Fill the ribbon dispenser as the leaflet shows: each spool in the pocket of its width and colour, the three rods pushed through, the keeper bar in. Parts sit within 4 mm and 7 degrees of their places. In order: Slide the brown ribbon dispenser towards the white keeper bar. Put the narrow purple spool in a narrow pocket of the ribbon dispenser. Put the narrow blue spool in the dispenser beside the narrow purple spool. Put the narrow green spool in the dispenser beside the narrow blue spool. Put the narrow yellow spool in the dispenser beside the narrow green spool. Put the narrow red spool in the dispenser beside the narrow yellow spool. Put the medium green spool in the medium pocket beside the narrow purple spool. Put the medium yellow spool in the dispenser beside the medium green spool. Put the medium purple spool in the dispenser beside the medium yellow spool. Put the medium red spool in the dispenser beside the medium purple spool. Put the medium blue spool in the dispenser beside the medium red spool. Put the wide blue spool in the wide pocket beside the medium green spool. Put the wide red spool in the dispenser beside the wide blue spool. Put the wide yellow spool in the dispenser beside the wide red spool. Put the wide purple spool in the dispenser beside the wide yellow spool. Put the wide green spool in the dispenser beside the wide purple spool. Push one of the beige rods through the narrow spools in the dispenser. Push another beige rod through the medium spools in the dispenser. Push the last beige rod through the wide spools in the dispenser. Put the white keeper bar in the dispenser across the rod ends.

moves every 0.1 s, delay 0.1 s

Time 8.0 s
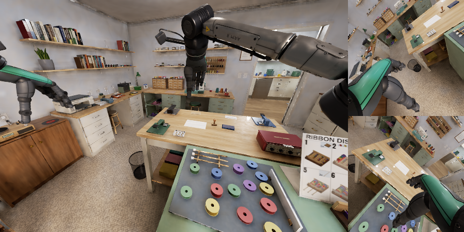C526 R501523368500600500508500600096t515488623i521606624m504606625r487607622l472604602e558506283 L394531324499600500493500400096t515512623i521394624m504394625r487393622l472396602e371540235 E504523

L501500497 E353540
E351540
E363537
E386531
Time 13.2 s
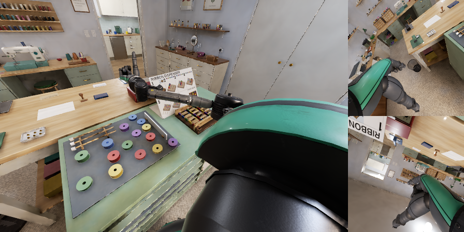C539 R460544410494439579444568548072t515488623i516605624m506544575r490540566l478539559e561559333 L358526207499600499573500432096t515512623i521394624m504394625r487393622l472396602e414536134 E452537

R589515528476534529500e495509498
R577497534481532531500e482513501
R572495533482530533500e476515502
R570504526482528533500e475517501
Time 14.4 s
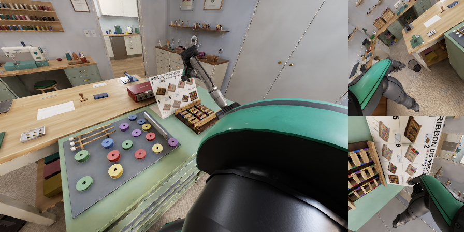C539 R541571425569567526438537569072t515488623i516605624m506544575r490540566l478539559e561568329 L358526207499600499573500432096t515512623i521394624m504394625r487393622l472396602e414535134 E452537

R520528484485513522500e484500504
R516524484487512520500
R512523484488510518500
R510520485488509516500
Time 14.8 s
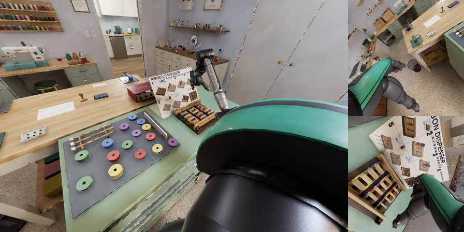C539 R547583418547588500440532573072t515488623i516605624m506544575r490540566l478539559e560571328 L358526207499600499573500432096t515512623i521394624m504394625r487393622l472396602e414535134 E452537

R508517486489507515500
R506514488491506513500
R504512489493505510500
R503509490495504508500
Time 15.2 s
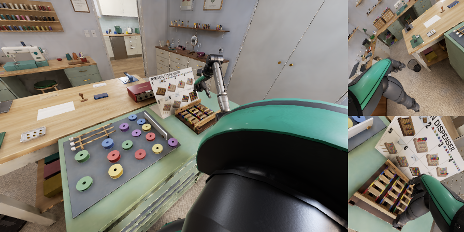C539 R549589413527595482441531574072t515488623i516605624m506544575r490540566l478539559e560572327 L358526207499600499573500432096t515512623i521394624m504394625r487393622l472396602e414535134 E452537

R502507492496503506500
R501505494497502504500
hold
hold
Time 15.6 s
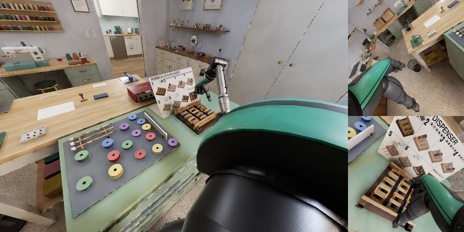C539 R549591411519595477441530575072t515488623i516605624m506544575r490540566l478539559e560573327 L358526207499600499573500432096t515512623i521394624m504394625r487393622l472396602e414535134 E452537

R501501497
R501501497500500501500
hold
R501505497t500505501i500495501
R501511497t500511501i500489501
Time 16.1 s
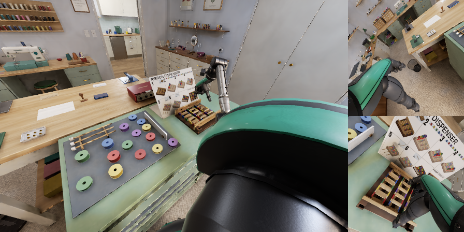C539 R549591411518596477441530575072t515488623i516605624m506544575r490540566l478539559e560573327 L358526207499600499573500432096t515512623i521394624m504394625r487393622l472396602e414535134 E452537

R501520497t500511501i500488501
R501529497t500513500i500487500
R500534497t500512500i500487500
R500535497t500513500i500487500
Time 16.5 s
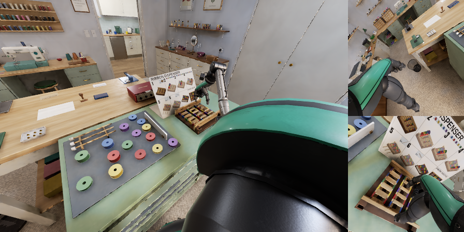C539 R550600410518595476441530575049t515502624i516590625m506544575r490540566l478539559e560577324 L358526207499600499573500432096t515512623i521394624m504394625r487393622l472396602e414535134 E452537

R500530497t500514500i500487500
R501522497t500512500i500488500
R501513497t500510500i500488500
Rt500509500i500489500
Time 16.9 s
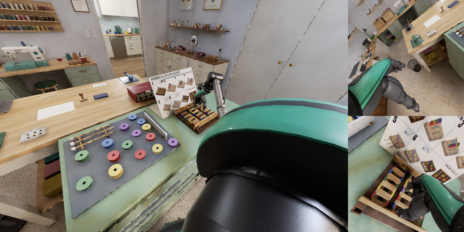C539 R550611410518595476441530575026t515518624i516574625m506544575r490540566l478539559e560580322 L358526207499600499573500432096t515512623i521394624m504394625r487393622l472396602e414535134 E452537

Rt500509500i500489500
Rt500509500i499496500
Rt500509500i500496500
Rt501506498i501492498m500500499r500500499
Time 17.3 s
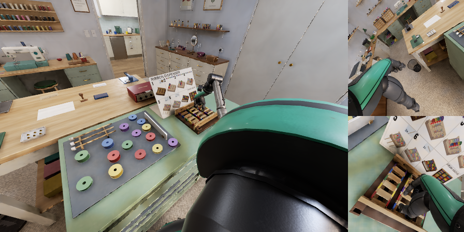C539 R550612410518596477441530575011t515528624i515564625m506544575r490540566l478539559e560580322 L358526207499600499573500432096t515512623i521394624m504394625r487393622l472396602e414535134 E452537

Rt500501500i500498500r500501500
R500501496t500503499i500497499r500501500
Rt501513496i502489496m500500498r500500498l501500498
Rt500501501i500501501m500500501r500499500l501500500
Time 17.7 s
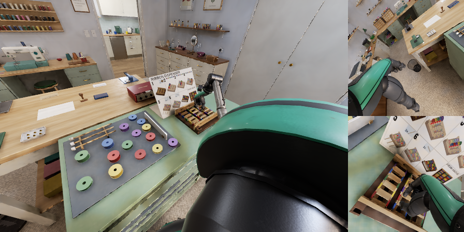C539 R549612410518596477441530575004t515532624i516559625m506544574r490541566l478539559e560581322 L358526207499600499573500432096t515512623i521394624m504394625r487393622l472396602e414535134 E452537

Rt500505499i500495499m500500499r500500499l501500500
Rt499493503i498508503m500500501r500500501l500500501
R501503498t499496501l500500501
R500511498r500500501
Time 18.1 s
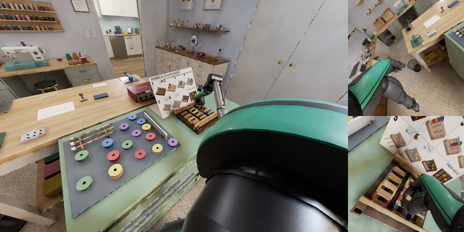C539 R550612410518596477441530575000t515536624i516557625m506544574r490540565l479539559e560581322 L358526207499600499573500432096t515512623i521394624m504394625r487393622l472396602e414535134 E452537

R500521498500499501500t500498500
R499528498i500501500
R500530499500499500500
R500528498
